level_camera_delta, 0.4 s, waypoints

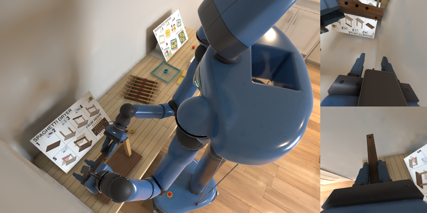R -225 917 394, -44 58 -68, -84 0 54, 28. L -267 770 258, -76 49 44, -51 -2 -86, 50. Base. Camera 1234, 3 81 59, 100 -4 0

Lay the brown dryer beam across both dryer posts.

R500511501500500500472 L500500501 B500500500
